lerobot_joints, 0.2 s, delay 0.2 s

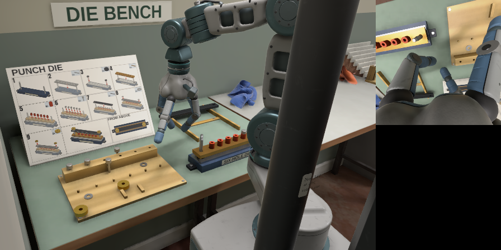R joints 19 -53 -6 120 1 67 -11, 452 101 112, 0 -1 -100, 72 70 -1, 20, tips 0 -19 157, 124 0 138, 0 19 157, -123 0 138. Torso joints 498. Base. Camera -296 411 514, 81 -37 -44, -40 -92 4
{"j1.pos": 19.0, "j2.pos": -53.1, "j3.pos": -6.3, "j4.pos": 119.7, "j5.pos": 1.1, "j6.pos": 67.2, "j7.pos": -11.1, "grip.pos": 12, "thumb_x.pos": 0.0, "thumb_y.pos": -19.5, "thumb_z.pos": 157.1, "index_x.pos": 123.7, "index_y.pos": 0.0, "index_z.pos": 138.5, "middle_x.pos": 0.0, "middle_y.pos": 19.2, "middle_z.pos": 157.1, "ring_x.pos": -123.5, "ring_y.pos": 0.0, "ring_z.pos": 138.2, "t1.pos": 497.8, "forward.pos": 0.0, "left.pos": 0.0, "turn_left.pos": 0.0}

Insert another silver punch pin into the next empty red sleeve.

{"j1.pos": 6.8, "j2.pos": -51.8, "j3.pos": 8.6, "j4.pos": 105.4, "j5.pos": 0.3, "j6.pos": 66.2, "j7.pos": 0.4, "grip.pos": 12, "thumb_x.pos": 0.0, "thumb_y.pos": -19.3, "thumb_z.pos": 157.1, "index_x.pos": 123.8, "index_y.pos": 0.0, "index_z.pos": 138.5, "middle_x.pos": 0.0, "middle_y.pos": 19.3, "middle_z.pos": 157.0, "ring_x.pos": -123.2, "ring_y.pos": 0.0, "ring_z.pos": 138.5, "t1.pos": 497.4, "forward.pos": -0.1, "left.pos": 0.0, "turn_left.pos": 0.0}
